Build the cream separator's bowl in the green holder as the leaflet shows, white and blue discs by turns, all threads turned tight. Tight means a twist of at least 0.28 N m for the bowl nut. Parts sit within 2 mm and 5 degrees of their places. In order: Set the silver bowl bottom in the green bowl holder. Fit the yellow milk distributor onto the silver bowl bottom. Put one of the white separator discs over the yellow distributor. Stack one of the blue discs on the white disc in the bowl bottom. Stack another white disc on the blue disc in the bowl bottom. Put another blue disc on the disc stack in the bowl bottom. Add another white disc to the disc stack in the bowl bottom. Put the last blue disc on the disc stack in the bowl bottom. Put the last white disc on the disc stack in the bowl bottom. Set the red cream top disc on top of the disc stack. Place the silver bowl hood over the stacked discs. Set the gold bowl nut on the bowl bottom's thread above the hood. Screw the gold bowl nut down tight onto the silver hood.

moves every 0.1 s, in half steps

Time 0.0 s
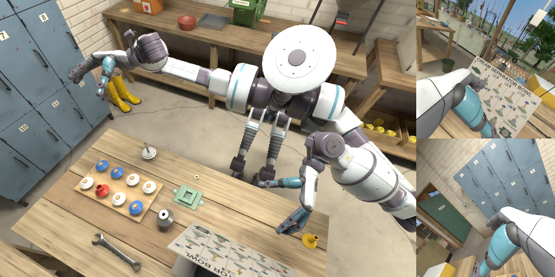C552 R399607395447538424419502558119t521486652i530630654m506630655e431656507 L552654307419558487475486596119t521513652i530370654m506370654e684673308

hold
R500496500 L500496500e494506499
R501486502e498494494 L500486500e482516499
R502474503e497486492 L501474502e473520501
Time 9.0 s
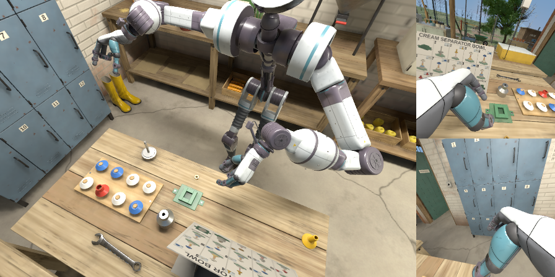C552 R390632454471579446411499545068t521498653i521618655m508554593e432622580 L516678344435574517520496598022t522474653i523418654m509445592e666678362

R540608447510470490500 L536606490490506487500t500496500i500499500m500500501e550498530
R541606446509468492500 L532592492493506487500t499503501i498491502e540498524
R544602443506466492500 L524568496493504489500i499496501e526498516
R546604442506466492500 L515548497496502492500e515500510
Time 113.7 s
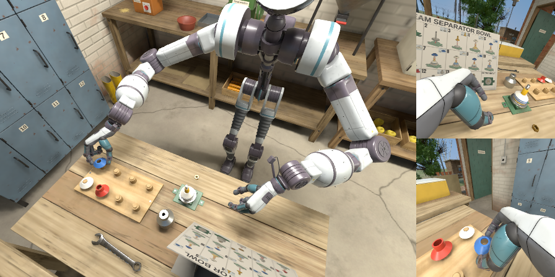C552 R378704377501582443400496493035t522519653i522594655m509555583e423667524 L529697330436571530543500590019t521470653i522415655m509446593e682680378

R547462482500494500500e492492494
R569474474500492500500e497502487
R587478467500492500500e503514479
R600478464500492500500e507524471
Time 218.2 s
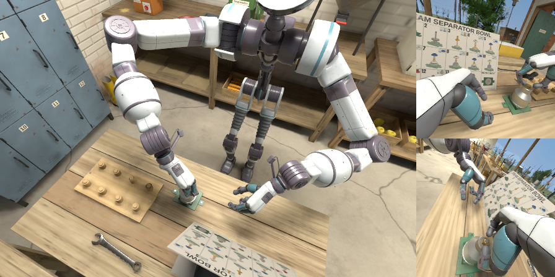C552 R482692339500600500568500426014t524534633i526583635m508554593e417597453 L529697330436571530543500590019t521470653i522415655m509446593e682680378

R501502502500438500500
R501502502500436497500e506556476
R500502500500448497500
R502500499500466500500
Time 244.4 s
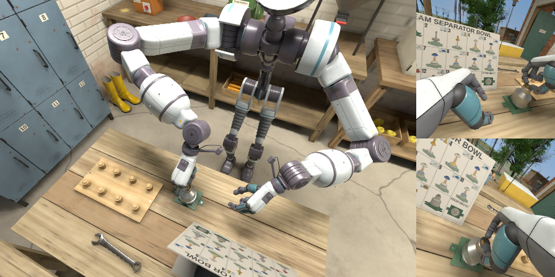C552 R483693340501600500445501416005t524541634i527576636m509555580e422599444 L530697330436571530543500590019t521470653i522415655m509446593e682680377

Rt500496500i499504500
Rt500493500i499507500m500499504
Rm500500507
Rm500500507
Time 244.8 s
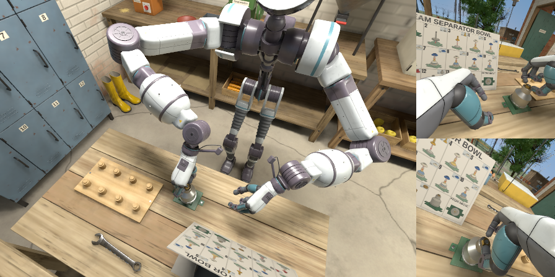C552 R483693340500600500445500416014t524535633i526583636m509555585e422599444 L529697330436571530543500590019t521470653i522415655m509446593e682680377

Ri500500499m500500507
Rm500500506
hold
hold
hold
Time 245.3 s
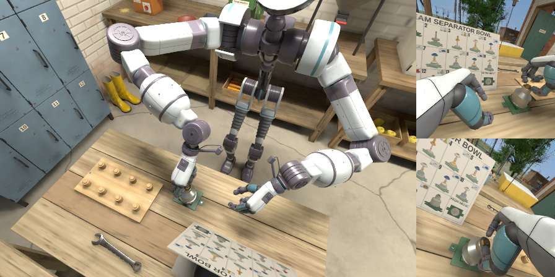C552 R483693340500600500445500416015t524534634i526583635m509555592e422599444 L529697330436571530543500590019t521470653i522415655m509446593e682680377

hold
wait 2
R500500500500490500500
R500500500500484500500
R500500500500486500500
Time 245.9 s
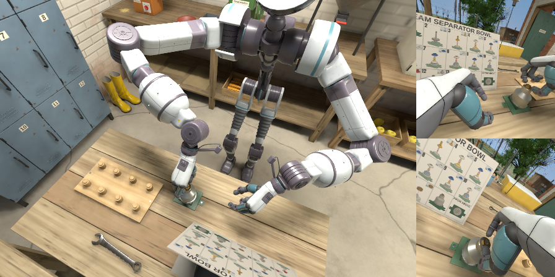C552 R483693340500600500451500413015t524534634i526583635m509555592e421599445 L529697330436571530543500590019t521470653i522415655m509446593e682680377

hold
hold
R500502500500506500500t500502500i500498500
R500502500500510500500t500505500i500495500
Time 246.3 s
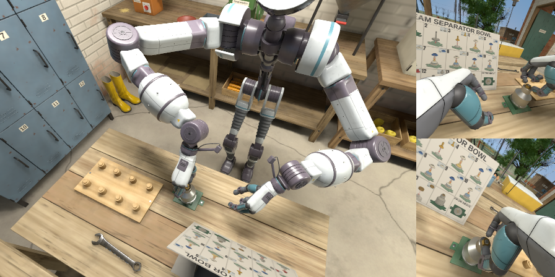C552 R483693340500600500450500413013t524535634i526582635m509555592e421599445 L530697330436571530543500590019t521470653i522415655m509446593e682680377

R500502500500510500500e505496491
Ri500495500
Ri500495500
Rt500501499i500495500
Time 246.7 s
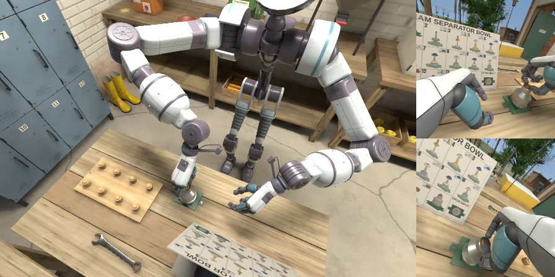C552 R483693340500600500448500415006t524539633i526575636m509555592e421598444 L529697330436571530543500590019t521470653i522415655m509446593e682680377

Rt500502500i500501500
Rt500503500i500501500
Rt500504500
Rt500504500
Rt501502498i501496498m500500499
Rm500499498
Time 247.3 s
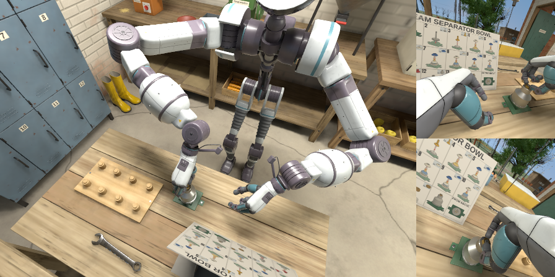C552 R483693340500600500448500415003t524542633i527576635m509555592e421598444 L530697330436571530543500590019t521470653i522415655m509446593e682680378

Rt501502498i501495498
R500500500t500503499m500500498
Rm500500498
Rt500504498i500495498
Rt500505498m500500498
Ri501494497
hold
R500500500500502500500t501507498i501493497m500500499
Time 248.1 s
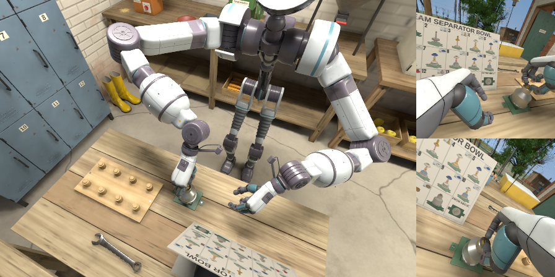C552 R483693340500600500448500415003t524541633i527575635m509554588e421598444 L529697330436571530543500590019t521470653i522415655m509446593e682680377

R500500500500508500500
R500500500500512500500t501508497i501492496m500500499
R500500500500514500500i502491496m500500499
R500500500501516502500t502509496i502490495m500500499
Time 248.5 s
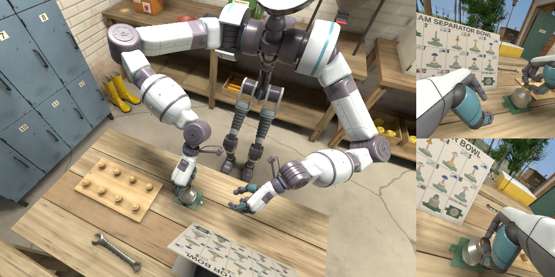C552 R483693340501600500442501419003t523542633i526575635m509554587e422599443 L530697330436571530543500590019t521470653i522415655m509446593e682680377

R501500502501516502500
R501500502500516500500
R501500502498514501500t503511495i502489494m500500499
R500500500498512501500
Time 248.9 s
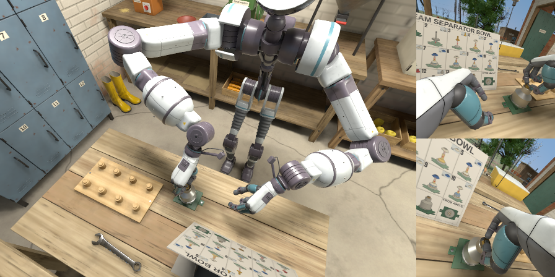C552 R483693340500600500433500425003t523542633i527575635m509554586e423600440 L529697330436571530543500590019t521470653i522415655m509446593e682680377

Rt503512495i502488494m500500498
hold
Rt503513494i502487493
hold
Rt503514494i502486493m500500499
R500500500500506500500i502485492e503494495
